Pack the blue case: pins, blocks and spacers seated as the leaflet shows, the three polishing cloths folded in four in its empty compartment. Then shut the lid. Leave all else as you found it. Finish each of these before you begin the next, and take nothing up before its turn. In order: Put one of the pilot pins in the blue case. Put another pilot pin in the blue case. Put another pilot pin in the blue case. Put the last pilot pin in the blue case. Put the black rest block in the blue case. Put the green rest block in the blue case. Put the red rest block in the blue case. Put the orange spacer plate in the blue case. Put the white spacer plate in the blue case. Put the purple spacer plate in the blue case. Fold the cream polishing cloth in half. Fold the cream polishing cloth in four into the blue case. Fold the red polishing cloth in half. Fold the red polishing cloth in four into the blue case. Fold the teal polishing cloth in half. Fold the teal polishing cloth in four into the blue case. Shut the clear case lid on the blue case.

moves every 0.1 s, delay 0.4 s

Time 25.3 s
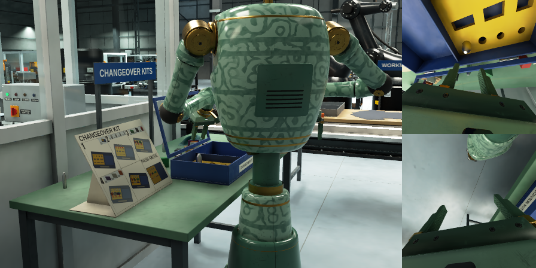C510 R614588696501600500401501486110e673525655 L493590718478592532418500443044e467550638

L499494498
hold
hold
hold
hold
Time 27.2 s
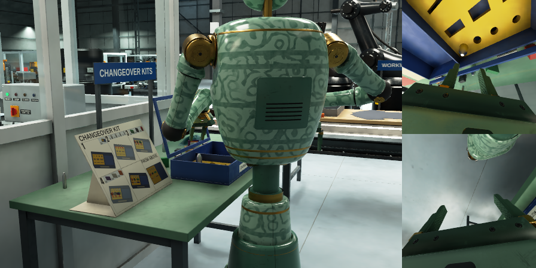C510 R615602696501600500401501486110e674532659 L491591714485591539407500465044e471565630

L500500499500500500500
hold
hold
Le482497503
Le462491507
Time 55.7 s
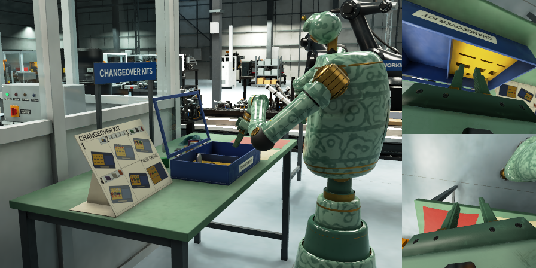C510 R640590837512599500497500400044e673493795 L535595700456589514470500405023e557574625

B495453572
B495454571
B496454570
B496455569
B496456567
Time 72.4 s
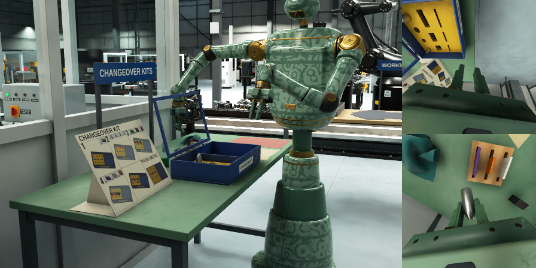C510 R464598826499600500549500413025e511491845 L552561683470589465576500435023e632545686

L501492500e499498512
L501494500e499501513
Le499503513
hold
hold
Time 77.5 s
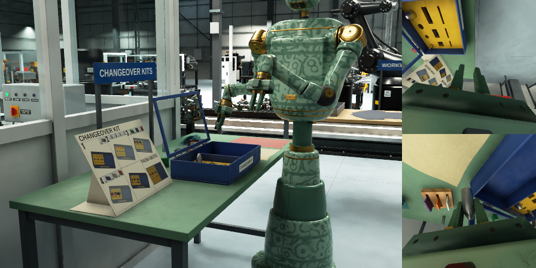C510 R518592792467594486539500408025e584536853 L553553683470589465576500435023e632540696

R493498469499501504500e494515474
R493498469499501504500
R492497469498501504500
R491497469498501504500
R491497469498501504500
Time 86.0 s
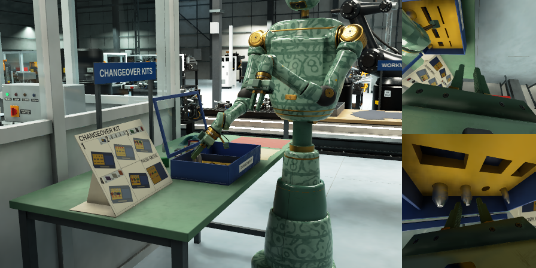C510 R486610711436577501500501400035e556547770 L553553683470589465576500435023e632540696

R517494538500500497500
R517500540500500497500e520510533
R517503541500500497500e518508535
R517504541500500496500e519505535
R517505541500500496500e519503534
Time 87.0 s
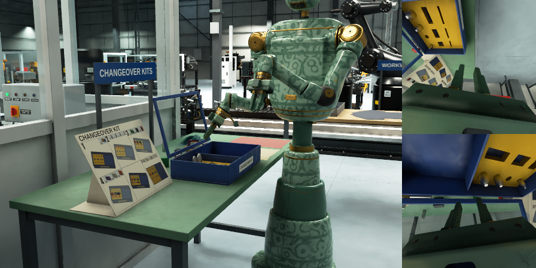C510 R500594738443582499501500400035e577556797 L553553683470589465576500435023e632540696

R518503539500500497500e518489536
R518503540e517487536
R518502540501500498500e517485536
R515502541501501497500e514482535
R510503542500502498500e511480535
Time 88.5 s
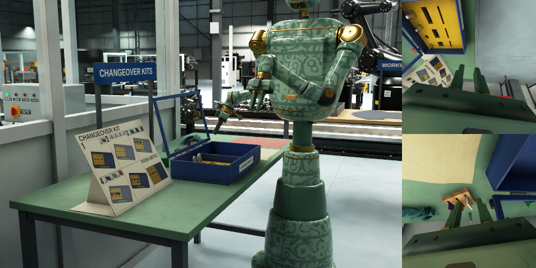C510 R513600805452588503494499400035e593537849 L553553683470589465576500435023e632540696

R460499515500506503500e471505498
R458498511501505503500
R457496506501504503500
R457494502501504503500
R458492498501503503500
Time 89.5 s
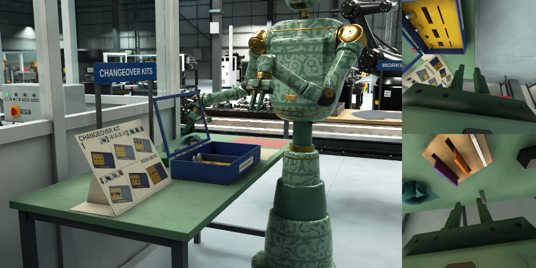C510 R473600822447584513475500403035e564541846 L553553683470589465576500435023e632540696

R469515493501502503500e473498479
R479521495
R489521497
R496517498
R500510499
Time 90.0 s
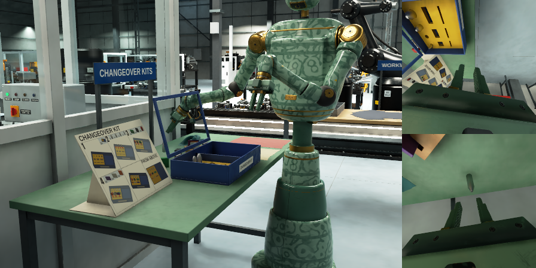C510 R448599818444581518470500405035e545541835 L553553683470589465576500435023e632540696

hold
R502501500
hold
hold
hold
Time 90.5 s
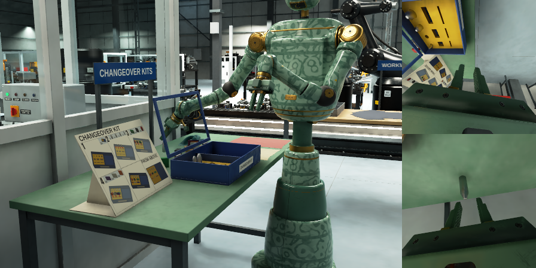C510 R442608816443580519468500405035e538541828 L553553683470589465576500435023e632540696

R499501502500500500508
R499504504
R498507505
R499511504
R499514502
R500516500
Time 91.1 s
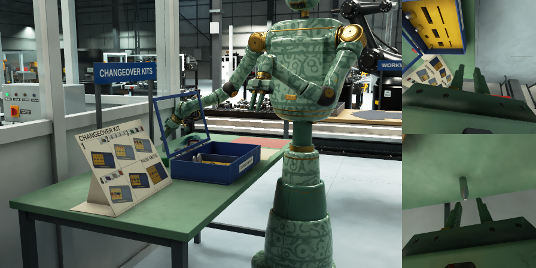C510 R442609816443580519469500405036e538541828 L553553683470589465576500435023e632540696

R500515500
R501513500
R501510500
R501507500
R500504500
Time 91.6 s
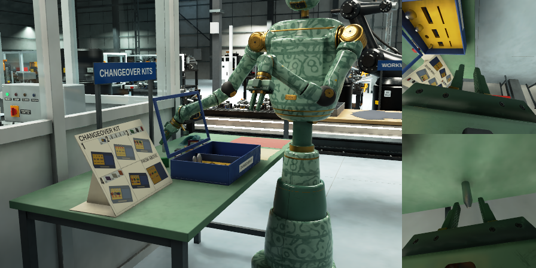C510 R441614818443580519469500405043e536541825 L553553683470589465576500435023e632540696

hold
hold
R501499500
hold
hold
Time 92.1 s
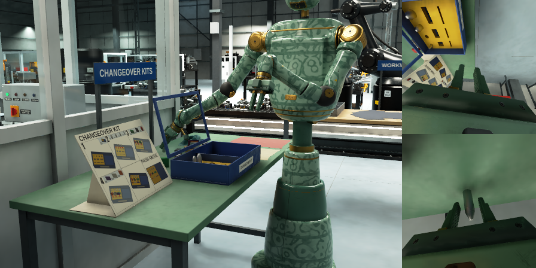C510 R442621818443580519469500405043e535541821 L553553683470589465576500435023e632540696

R500499500500500501460
R500499500500500501460
R500500500500500500460
R500500500500500500481
hold
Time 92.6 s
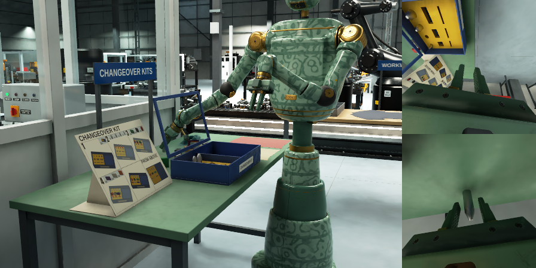C510 R442621818443580519469500405043e535541821 L553553683470589465576500435023e632540696

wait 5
R499500501
hold
hold
hold
R500496500
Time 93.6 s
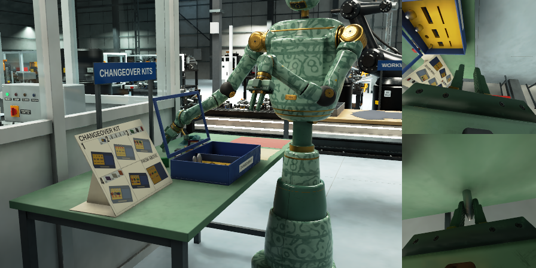C510 R441621818443580519469500405019e535541821 L553553683470589465576500435023e632540696

R501491500
R501485501
R502481503
R503476506
R506473510
R510474515500499500500
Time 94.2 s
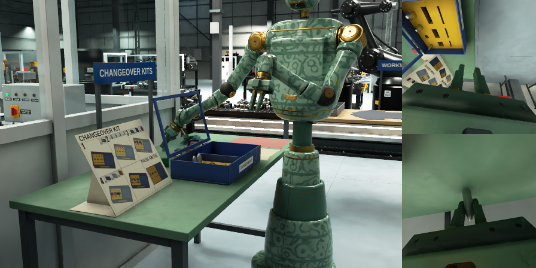C510 R441619818442580519469500405019e535541823 L553553683470589465576500435023e632540696

R513478521500498500500
R515485526500498500500
R517492529500498500500e516488530
R520497530500498500500
R522500528500497500500
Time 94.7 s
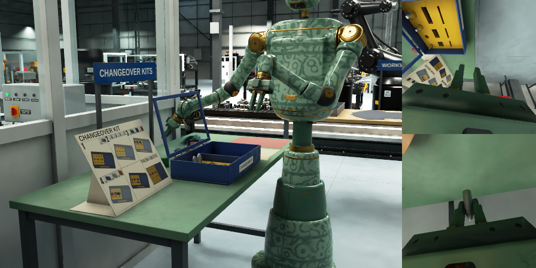C510 R444607822442580518469500405019e541540833 L553553683470589465576500435023e632540696

R526500522500496500500
R531499514500496500500
R534498504500495500500
R534496497500495500500
R533495491500495500500
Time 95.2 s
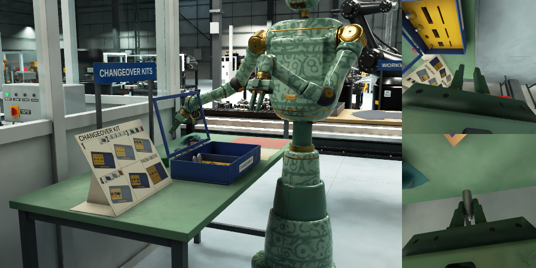C510 R452603835442580516473500404019e551535848 L553553683470589465576500435023e632540696

R532494486500495500500
R530494483500495500500
R530494481500495499500
R529494480500495499500e521497503
R528493479500495500500e520497502
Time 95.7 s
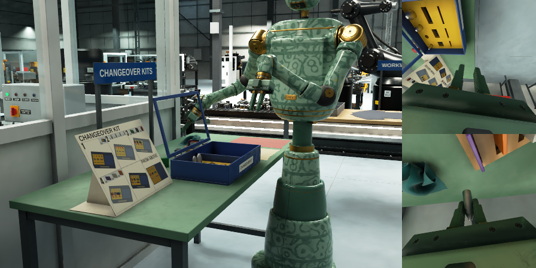C510 R471601838440580510483500401019e567532857 L553553683470589465576500435023e632540696

R527493478500496500500e520499500
R527493477500496500500
R526494476500495500500
R526494475499495500500
R525494475499496500500
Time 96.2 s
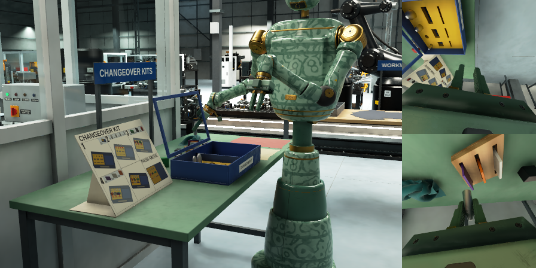C510 R487598828440580505492500400019e580530859 L553553683470589465576500435023e632540696

R524494474500496500500
R523494473500495500500
R522495472500495500500e511502493
R521496472500495500500e510503492
R519496471500495500500
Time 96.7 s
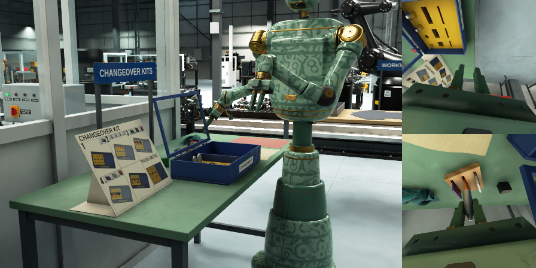C510 R501595815440580500500500400019e591531856 L553553683470589465576500435023e632540696

R518497469499495499500
R517497468500495499500
R514498467500495500500
R512499466500495500500
R509500465499495500500e499513482
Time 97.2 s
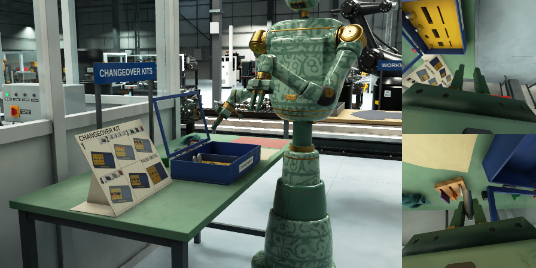C510 R512593801441580495509500400019e598533851 L553553683470589465576500435023e632540696

R507501464499496500500e496514481
R504503464500496500500
R502504464500495500500
R499504464500495500500
R497504465500496500500
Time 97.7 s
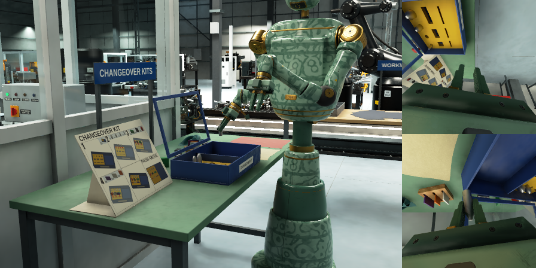C510 R520593783442581489518500402019e600540842 L553553683470589465576500435023e632540696

R495503466499497500500
R494503466499497500500
R492502466500497500500e484512475
R490501465500497500500
R488500466500497500500
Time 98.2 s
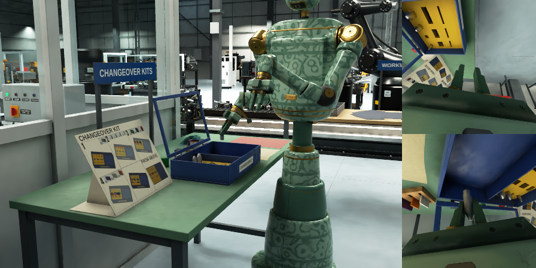C510 R520595765443581486525500403019e596548828 L553553683470589465576500435023e632540696

R488499467499497500500
R486498469
R485498469500498500500
R483497470
R482495471500499501500e478501475
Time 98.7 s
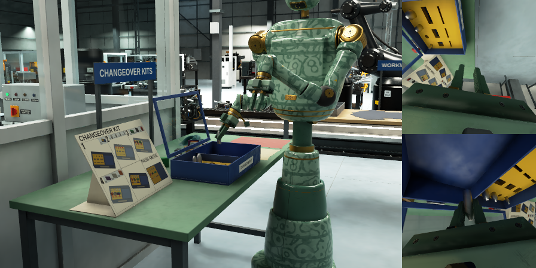C510 R515597745444581482530500405019e589554813 L553553683470589465576500435023e632540696

R480494472499499501500e477500476
R479494473e478498474
R478494473
R478494474
R477495475
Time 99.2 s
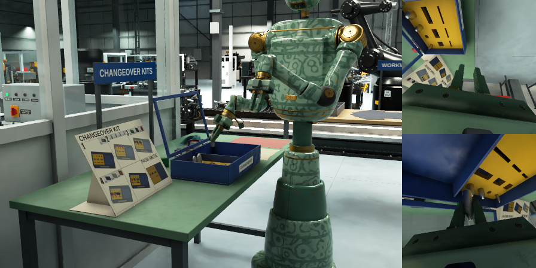C510 R506596728444580481533500406019e579556798 L553553683470589465576500435023e632540696

R477497475
R477500475
R478504475500500501500
R479511477
R482517480
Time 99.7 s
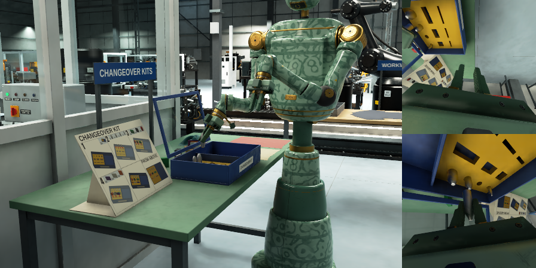C510 R494594714444580480533500406019e567554784 L553553683470589465576500435023e632540696

R487522485
R491524489
R495523494
R498520498
R500516500
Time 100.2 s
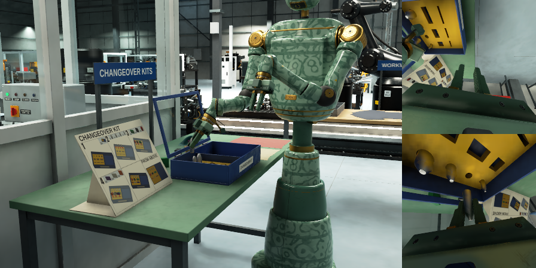C510 R482598701443580480533500406019e555547771 L553553683470589465576500435023e632540696

R500511500
R500505500
hold
hold
hold
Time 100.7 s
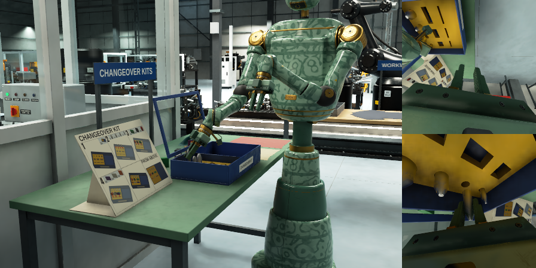C510 R479609698443580480533500406019e549543765 L553553683470589465576500435023e632540696

hold
R501499500
R502499500
hold
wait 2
R500500500
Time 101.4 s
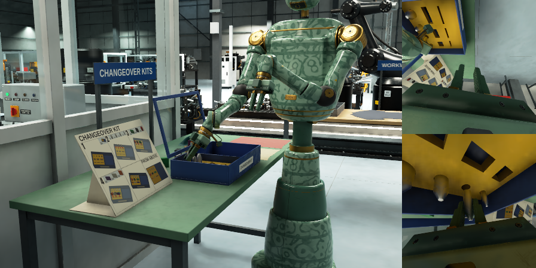C510 R479611698443580480533500406019e548542765 L553553683470589465576500435023e632540696

R500502500
R500503500
R501504500
R501504501
R501504500
R500504500
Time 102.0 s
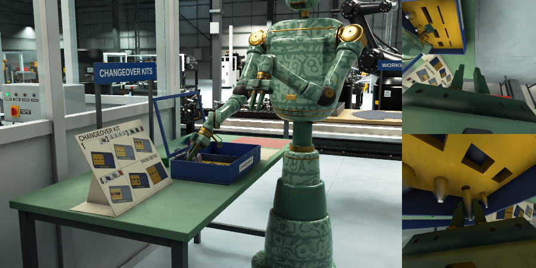C510 R479612698443580480533500406019e548542765 L553553683470589465576500435023e632540696

R500504500
R500504500
R500505501
R501505501
R501505500
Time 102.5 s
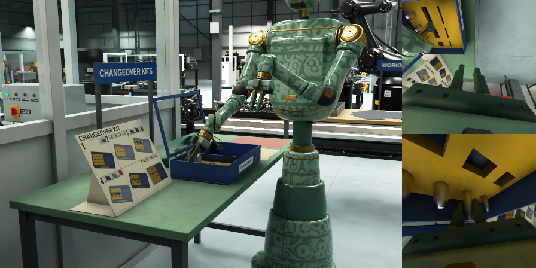C510 R479615698443580480533500406019e547541763 L553553683470589465576500435023e632540696

R500505499
R500505500
R501504501
hold
hold
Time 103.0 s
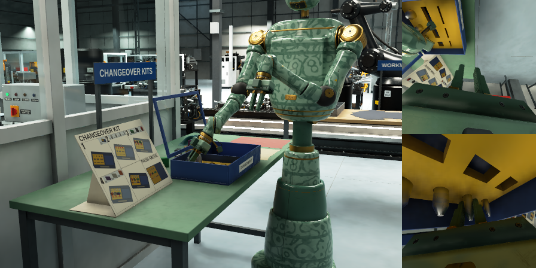C510 R480618698443580480533500406019e546539762 L553553683470589465576500435023e632540696

R500500500500500500510
R500500500500500500508
hold
hold
hold
hold
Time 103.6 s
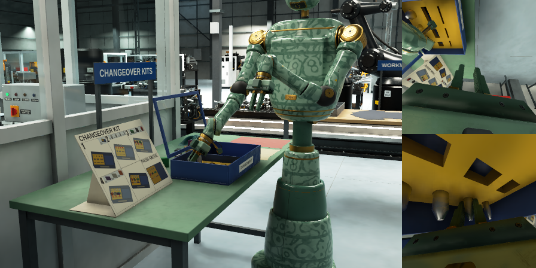C510 R480619698443580480533500406029e545538760 L553553683470589465576500435023e632540696

R501493500
R502485501
R503476501
R505469502e511515518
R509463502
R512462506
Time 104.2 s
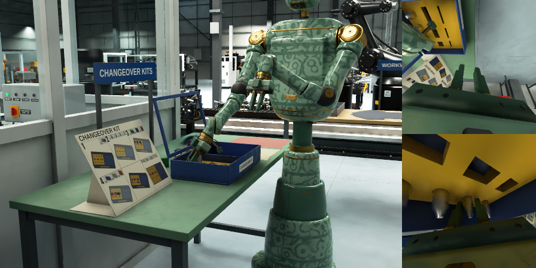C510 R480617698443580480533500406027e546539761 L553553683470589465576500435023e632540696

R516468516500498499500
R518477528501497499500
R518486536501496498500
R518492539501495498500
R518495540501495498500
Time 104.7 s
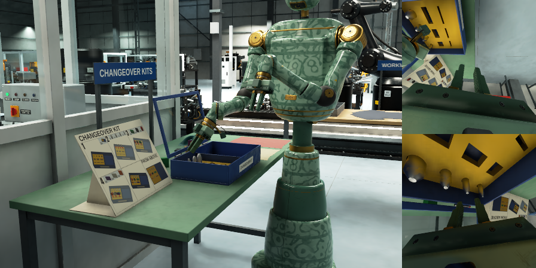C510 R484600700444580479534499406027e554547770 L553553683470589465576500435023e632540696

R517497541502496498500e515508538
R517498541502495498500
R517499541502495497500
R517500541501495497500
R517500541501496498500
